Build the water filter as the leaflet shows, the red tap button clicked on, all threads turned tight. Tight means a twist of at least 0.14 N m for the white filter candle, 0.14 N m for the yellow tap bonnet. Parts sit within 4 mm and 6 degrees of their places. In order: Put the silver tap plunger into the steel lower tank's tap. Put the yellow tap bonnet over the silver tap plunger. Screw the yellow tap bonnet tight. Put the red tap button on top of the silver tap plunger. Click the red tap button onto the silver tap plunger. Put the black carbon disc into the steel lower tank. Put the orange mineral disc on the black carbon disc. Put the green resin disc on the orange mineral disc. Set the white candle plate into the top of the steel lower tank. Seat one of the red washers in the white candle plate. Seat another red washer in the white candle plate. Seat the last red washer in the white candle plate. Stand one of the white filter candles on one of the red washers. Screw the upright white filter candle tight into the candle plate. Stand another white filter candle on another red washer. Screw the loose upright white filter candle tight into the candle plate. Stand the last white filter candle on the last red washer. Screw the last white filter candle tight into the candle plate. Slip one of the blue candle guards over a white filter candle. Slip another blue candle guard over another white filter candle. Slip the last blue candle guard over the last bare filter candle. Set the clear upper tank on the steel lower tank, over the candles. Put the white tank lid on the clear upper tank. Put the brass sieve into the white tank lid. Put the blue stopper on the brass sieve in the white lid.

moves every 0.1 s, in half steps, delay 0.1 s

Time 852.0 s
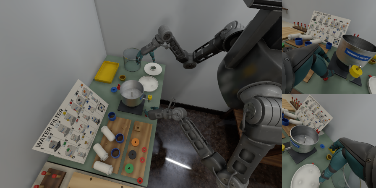C556 R514652421501600500401501484096t515488623i521606624m504606625r487607622e600665441 L520694350466567566589500546019t515477624i515430625m506456574r490460566e607663253

L504536500515466512500
L504534500513470511500
L504528500511474511500
L502522501509478510500
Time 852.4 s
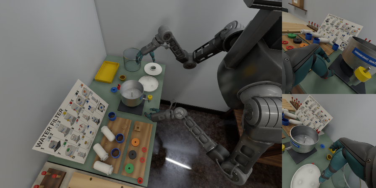C556 R514652421501600500401501484096t515488623i521606624m504606625r487607622e600665441 L520700350449559562577500563019t515477624i515430625m506456574r490460566e616667262

L502520501508482507500
L502516501505488504500
L503508499501494503500
hold
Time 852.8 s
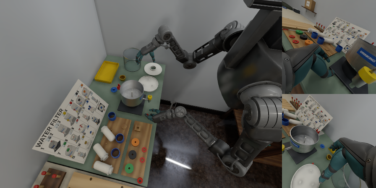C556 R514652421501600500401501484096t515488623i521606624m504606625r487607622e600665441 L520704350437552558568500573019t515477624i515430625m506456574r490460566e622670269

hold
L497502501
L497508503
L496520505502500501500
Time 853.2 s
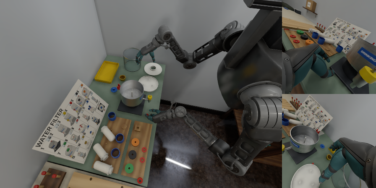C556 R514652421501600500401501484096t515488623i521606624m504606625r487607622e600665441 L520704350437552558568501573019t515477624i515430625m506456574r490460566e622670269

L499538504
L501548503e493504508
L502540501
L498522499
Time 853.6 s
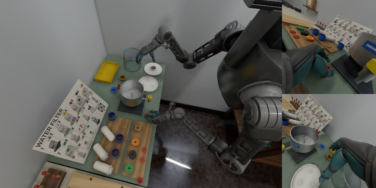C556 R514652421501600500401501484096t515488623i521606624m504606625r487607622e600665441 L520712351437551558568501573019t515477624i515430625m506456574r490460566e621670271

L500508500
L500502500
hold
hold
L500506500
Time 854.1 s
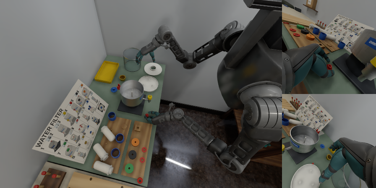C556 R514652421501600500401501484096t515488623i521606624m504606625r487607622e600665441 L520714350437551558568501573019t515477624i515430625m506456574r490460566e620671271

L501514498502500501500
L500516500
L500512500
L500508500
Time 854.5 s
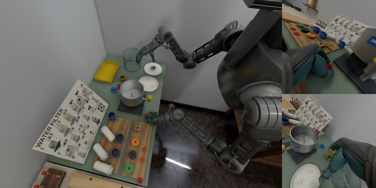C556 R514652421501600500401501484096t515488623i521606624m504606625r487607622e600665441 L520716350437551558568500573019t515477624i515430625m506456574r490460566e620671271

L502508501501500498500
Lt501495500i500505500
Lt500498500i500501500
Lt501493499i501506499m500500499r501500499
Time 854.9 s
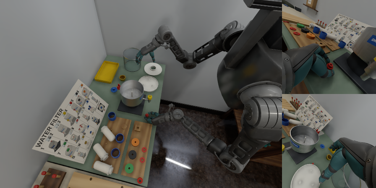C556 R514652421501600500401501484096t515488623i521606624m504606625r487607622e600665441 L520716350437552558568501573016t515475624i515432625m506457574r489460565e620671272

Lt501488497i502512497m500500497r501500497
Lt501485496i502515496
Lm500500497r500500497
L504508501t500490498m500500497r500500497
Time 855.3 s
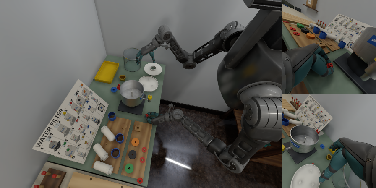C556 R514652421501600500401501484096t515488623i521606624m504606625r487607622e600665441 L519716350437551558568500573003t517466622i517440624m506457571r490460563e620671272

Li500509497m500500497r500500497
Lm500500497r500499497
Lt499490497i501510497m500500497r500499497
hold
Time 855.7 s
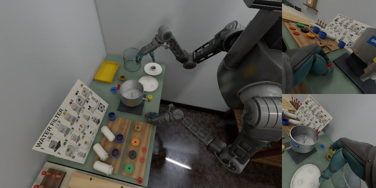C556 R514652421501600500401501484096t515488623i521606624m504606625r487607622e600665441 L519715350437551559568500573003t517466623i516440623m506456568r490459560e620671272

L504506500i501510497m500500497r500499498
L504494500494500498500
L504478500489500500500
L502470501480500501500t499489497i502511497m500499499r500499499
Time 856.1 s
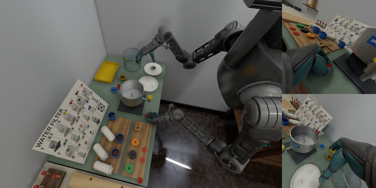C556 R514652421501600500401501484096t515488623i521606624m504606625r487607622e600665441 L520715350437552557568502573003t516466623i516440624m506456564r490458557e621671272

L499470504473500502500t499494498i501507498
L498472506467500502500t499499500i500503499m500499499e491504512
L500470506464500503500t500499500i500504499m500499500e490504515
L500472504462500504500m500500501r500500501e491506518
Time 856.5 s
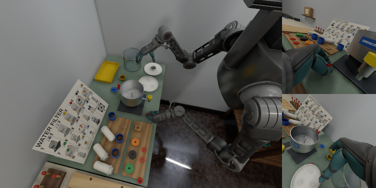C556 R514652421501600500401501484096t515488623i521606624m504606625r487607622e600665441 L520709350436562546568517571004t515466623i516440624m506455563r490457556e620671274

L502472507460500504500t501496499e492506520
L502472507460500504500
L502472507462500504500
L500476506462500504500
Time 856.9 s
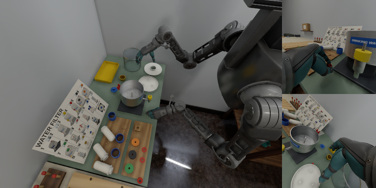C556 R514652421501600500401501484096t515488623i521606624m504606625r487607622e601665441 L520703351434570527567538563004t515467623i516440624m506456564r490457557e618673278

L500476506460498504500
L501476509460498504500
L501476509460500504500
L501478509462500504500
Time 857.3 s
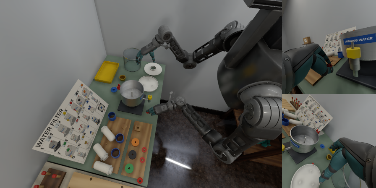C556 R514652421501600500401501484096t515488623i521606624m504606625r487607622e601665441 L520698352432573506565556550004t515467623i516440624m506456564r490457557e616674283

L502478507462500504500
L501478509462500504500
L501480509460500504500
L501480509460500504500
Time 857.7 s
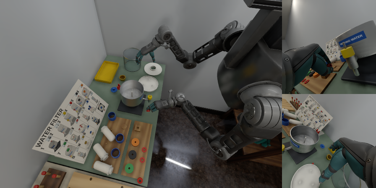C556 R514652421501600500401501484096t515488623i521606624m504606625r487607622e601665441 L520694353430570486563570532004t515467623i516440624m506456564r490457557e613674287

L503480510460500504500e480504514
L502480511463500502500
L500482511463500502500
L500482511462500504500
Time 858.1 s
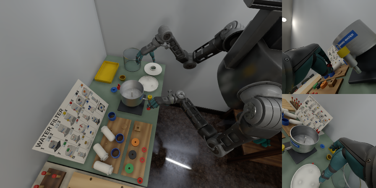C556 R514652421501600500401501484096t515488623i521606624m504606625r487607622e600665441 L520690354428563469562577514004t515467623i516440624m506456564r490457557e611675289

L503484510460500504500
L503482510460500504500
L502482511462500504500
L500482511462500504500
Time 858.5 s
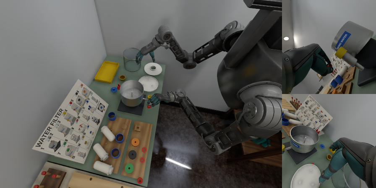C556 R514652421501600500401501484096t515488623i521606624m504606625r487607622e600665441 L521685355427550453560580491004t515467623i516440624m506456564r490457557e608675291

L502484511460498504500
L502484511460498504500
L501486513462500504500
L501484513463500502500
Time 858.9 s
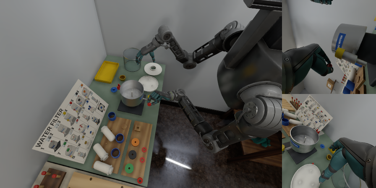C556 R514652421501600500401501484096t515488623i521606624m504606625r487607622e600665441 L521681357426530440557575467004t515467623i516440624m506456564r490457557e605675294

L502484511461500502500
L501486513460500504500
L501488513460500504500
L502488516462500504500
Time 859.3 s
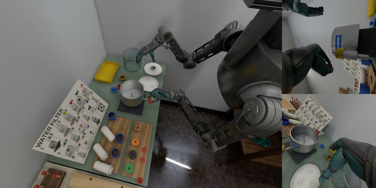C556 R514652421501600500401501484096t515488623i521606624m504606625r487607622e600665441 L521677360426510434556564447004t515467623i516440624m506456564r490457557e603675294

L502488516462500504500
L504488517462500504500
L502488516460500504500
L503492519461500502500
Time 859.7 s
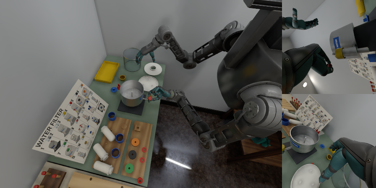C556 R514652421501600500401501484096t515488623i521606624m504606625r487607622e600665441 L522674363426489434554549432004t515467623i516440624m506456564r490457557e601675293

L503494520461500502500
L504496523462500504500
L504500523462500504500
L505508521460500504500
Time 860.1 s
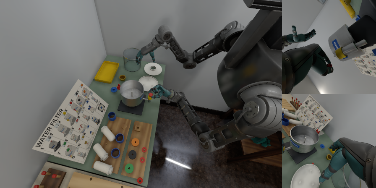C556 R514652421501600500401501484096t515488623i521606624m504606625r487607622e600665441 L523672368427469439553529421004t515467623i516440624m506456564r490457557e600675293

L503514520460500504500
L501520513464500503500
L501522509471500504500
L501518503478500502500
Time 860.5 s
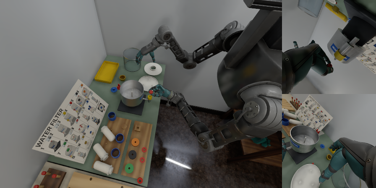C556 R514652421501600500401501484096t515488623i521606624m504606625r487607622e600665441 L523674372428453450553508416004t515467623i516440624m506456564r490457557e599675293

L500514500483500500500t502496499
hold
hold
L500500500500500500500
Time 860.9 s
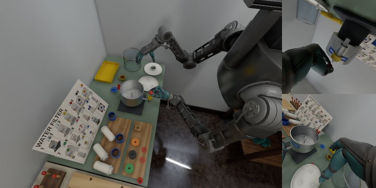C556 R514652421501600500401501484096t515488623i521606624m504606625r487607622e600665441 L523676372428447455553500415004t517467623i516440624m506456564r490457557e599675292

hold
L500500500501500498500
L501504503506500491500
L500508504510500485500
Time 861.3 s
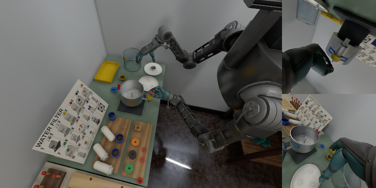C556 R514652421501600500401501484096t515488623i521606624m504606625r487607622e600665441 L523677372427450454553500415004t517467623i516440624m506456564r490457557e600675292

L501512503510500487500
L500514500
L500512500t499496499
L500508500
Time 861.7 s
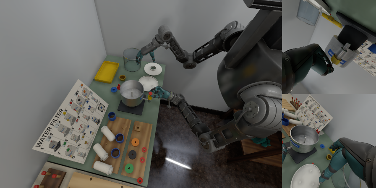C556 R514652421501600500401501484096t515488623i521606624m504606625r487607622e600665441 L523679372424456452553500415004t516467623i516440624m506456564r490457557e601675293

hold
L500502500
hold
hold
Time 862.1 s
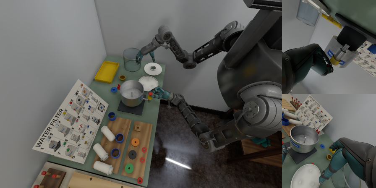C556 R514652421501600500401501484096t515488623i521606624m504606625r487607622e600665441 L523680372424456452553500415004t516466623i516440624m506456564r490457557e601675293

L500502500504500501500
L500504500507500503500
L499506502
L499508502
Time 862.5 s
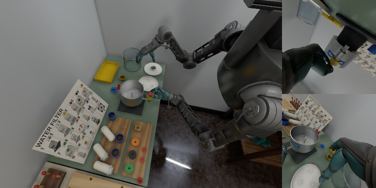C556 R514652421501600500401501484096t515488623i521606624m504606625r487607622e600665441 L523681372425457451553504415004t516466623i516440624m506456564r490457557e600675294

L500510500
L501510498
L500508500
L500506500
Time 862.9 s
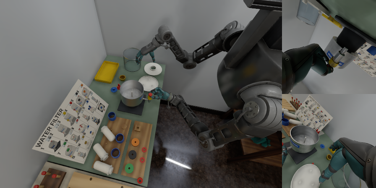C556 R514652421501600500401501484096t515488623i521606624m504606625r487607622e600665441 L523683372425457451553504415004t515466623i516440624m506456564r490457557e600675295

hold
Lt502495499i501505499
Lt503493498i501507498
Lt503492498i501508498m500500499r500500499
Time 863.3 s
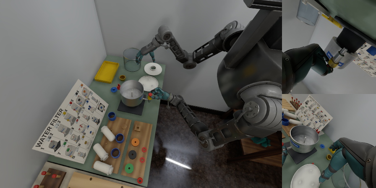C556 R514652421501600500401501484096t515488623i521606624m504606625r487607622e600665441 L523683372425457451553504415003t515466623i516440625m506456564r490457557e600675295

Lt502493498i501507498
Lt500498499i500502499m500499500r500499500
Lt499502500i500498500m500500501r500500501
Lt500504500i500496500
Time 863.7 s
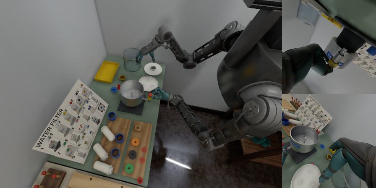C556 R514652421501600500401501484096t515488623i521606624m504606625r487607622e600665441 L523683372425457451553504415005t515467623i516439625m507455563r490457557e600675295

Lt500505500i500495500
Lt500511501i499490501m500501505r500502504
Lr500502506
Lm500500506r500502506
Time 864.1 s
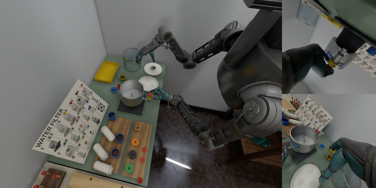C556 R514652421501600500401501484096t515488623i521606624m504606625r487607622e600665441 L523683372425457451553504415018t514476624i515429625m507457568r490459561e600675295

Li500498500m500500506r500501505
Li500499500m500500502
Lt500501500m500500502
Lt501501500m500500502
hold
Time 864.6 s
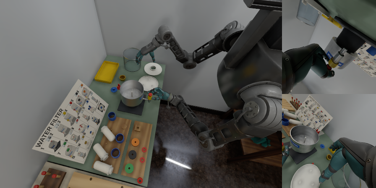C556 R514652421501600500401501484096t515488623i521606624m504606625r487607622e600665441 L523683372425457451553504415022t515479624i515427626m507457573r490460566e600675295

hold
L505496504506500491500
L512492507512500481500
L517488511517500472500
L517488511521502468500
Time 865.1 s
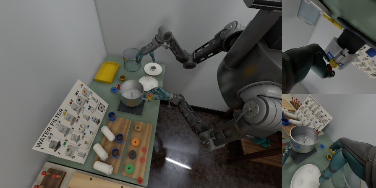C556 R514652421501600500401501484096t515488623i521606624m504606625r487607622e600665441 L525682373421466449553504416023t515479624i515427626m507457574r490460566e604675295

L515484510522502466500
L514482508520500465500
L512482507520500465500
L509482506522500466500
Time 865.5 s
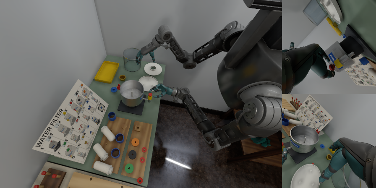C556 R514652421501600500401501484096t515488623i521606624m504606625r487607622e600665441 L528680375416494446554503416023t515479624i515427626m507457574r490460566e613675296

L505480504522502466500
L503480503520502465500
L502480501520500465500e515498512
L500480500522500466500e485500505
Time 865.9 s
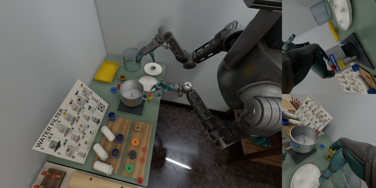C556 R514652421501600500401501484096t515488623i521606624m504606625r487607622e600665441 L529677376418524448554502416023t515479624i515427626m507457574r490460566e619675300

L494478498522500466500e462504498
L493480497522500466500t500495500i500506500e450504496
L494482498522500466500e444502495
L493482497520500465500t500495500i500506500e440500494
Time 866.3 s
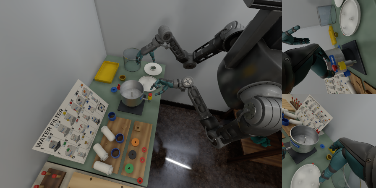C556 R514652421501600500401501484096t515488623i521606624m504606625r487607622e600665441 L528674376427550454554503416019t515477624i515430626m507457574r490460566e610675299

L491482494520502465500t500496500i501506500e438498493
L490484494523502464500t500496500i501506500e437496490
L490486494523500464500t500496500i501506500e436494488
L488488493522500466500t499496500i500506500e436490488
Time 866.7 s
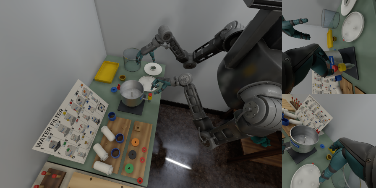C556 R514652421501600500401501484096t515488623i521606624m504606625r487607622e600665441 L527672375442573465554502416010t515472624i516437626m507457574r490460566e597674297

L486492492520500465500t499496500i500506500e438488482
L486492492521500463500t500496500i501506500e440484479
L486496492523500464500t500496500i501507500e442482473
L486498492522500466500t500495500i500506499e447482466
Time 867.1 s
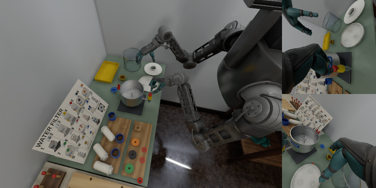C556 R514652421501600500401501484096t515488623i521606624m504606625r487607622e601665441 L525670374462590477554501416002t515467624i516444626m507457574r490460566e584671292

L485502490522502466500t500495500i500504499e460484469
L485504490520502465500t500495500e481492484
L487508490519500467500t500495500e500500496
L490510494518500471500t500495500
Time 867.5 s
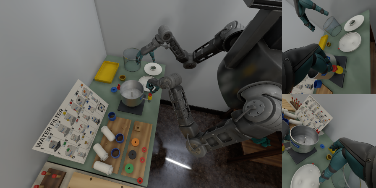C556 R514652421501600500401501484096t515488623i521606624m504606625r487607622e600665441 L523672372486599491553500415000t515462625i517449625m507457574r490460566e579669288

L493510497515500478500t500496499i500503499
L495506496510500485500t501495498i501506498m500500498r500500499
L497504497m500500497r500500497
Lm500500497
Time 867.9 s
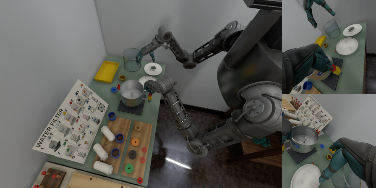C556 R514652421501600500401501484096t515488623i521606624m504606625r487607622e600665441 L522673372500600501553500415000t515460624i517449625m507457573r490460565e580670288

Lm500500497r500500497
Lm500500497r500499498
hold
Li501504499r500499499
Lt500496499
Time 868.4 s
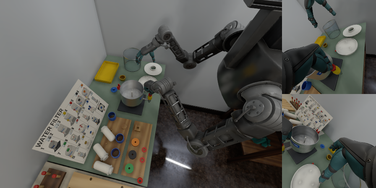C556 R514652421501600500401501484096t515488623i521606624m504606625r487607622e600665441 L522673372500600500553500415000t515460624i517449625m507456569r490459561e580670288

L499502502
L499504502
L501508503
L502510501
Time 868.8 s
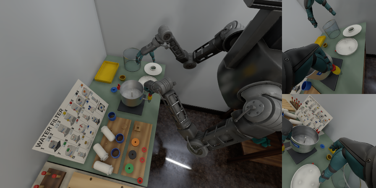C556 R514652421501600500401501484096t515488623i521606624m504606625r487607622e600665441 L522674372500600500553500415000t515461625i517449625m507457568r490459561e581670288

L500514500
L501518498t501491496i501509496
L501524498t502485494i503515494m500499498r500500498
L503528499i503515494m500500497r500499497
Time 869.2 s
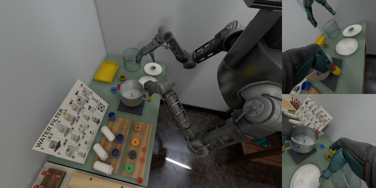C556 R514652421501600500401501484096t515488623i521606624m504606625r487607622e600665441 L522674372500600501553501415000t515461624i517450625m507457568r490459561e581670288

L503532499t501484494m500500497
L503536499i494508496m500500497r500499498
Lt502490497i494509496r500499498
L498528495496500499500t503494499i495510495m500499498
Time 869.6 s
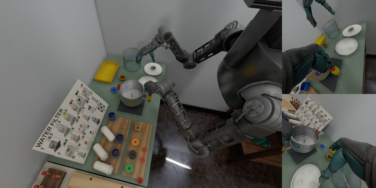C556 R514652421501600500401501484096t515488623i521606624m504606625r487607622e601665441 L522676373500600502553502415000t513449619i523453625m507456564r490457557e582670288

L499516487t505501502i498509496
L498508484t506505503i499505498m500500501r500501501
L501496486m500501503r500501503
L503488488r500501503
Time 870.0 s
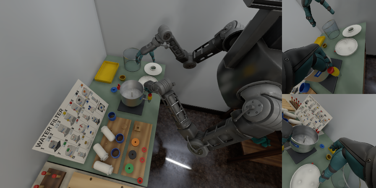C556 R514652422501600500401501484096t515488623i521606624m504606625r487607622e600665441 L522676373500600501553501415000t509448620i518452625m507455564r490457557e581670288

L499484491m500501503r500501503
L498484495t507501501m500500502e482492491
L499488502i500502499m500500502
Lt507499501i500503499r500500501
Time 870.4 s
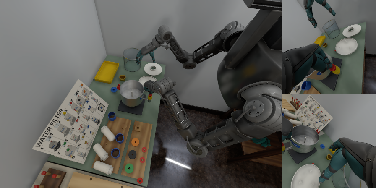C556 R514652421501600500401501484096t515488623i521606624m504606625r487607622e600665441 L522673372500600500553500415000t508452621i518454624m507456567r490459560e578669287

Lt508496499i501507497r500500499
Lt508495499i501508497m500500498
Lt507501502i500501500m500500499r500500499
Lt508502502i500499500
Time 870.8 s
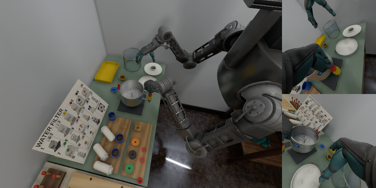C556 R514652421501600500401501484096t515488623i521606624m504606625r487607622e600665441 L522672372500600500553500415000t508452622i517454624m507456567r490459560e578669287

Lt507505503i500495502m500500502r500500502
Lt506505502m500500504r500501504
Lt506505502i500495502m500500505r500501505
Lm500500504
Li500497501r500500502
